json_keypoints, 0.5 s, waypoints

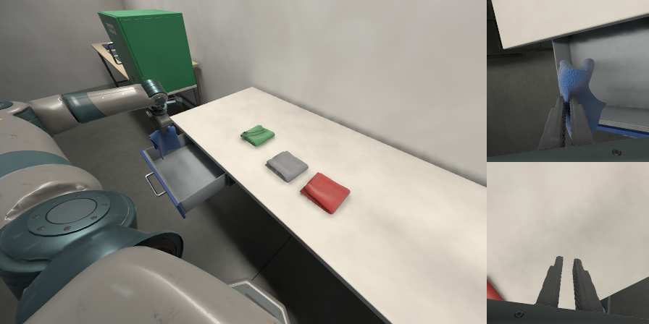R 527 -402 1002, 0 0 -100, -82 -58 0, 18. L 477 739 895, 13 48 -87, -24 -84 -49, 9. Base. Head 32 46. Camera 122 44 1366, 59 37 -72, 53 -85 0
{"right": {"points": [527.2, -401.9, 1121.8, 542.5, -390.8, 1001.8, 511.6, -412.7, 1001.8]}, "left": {"points": [460.5, 681.6, 999.7, 473.2, 726.7, 888.3, 479.9, 750.6, 902.4]}, "base": [0.0, 0.0, 0.000], "head": [0.559, 0.802]}

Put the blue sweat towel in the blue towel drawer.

{"right": {"points": [527.1, -402.8, 1121.5, 542.5, -391.5, 1001.5, 511.6, -413.4, 1001.5]}, "left": {"points": [445.2, 657.8, 921.4, 463.8, 721.4, 820.6, 469.1, 740.2, 836.6]}, "base": [0.0, 0.0, 0.001]}
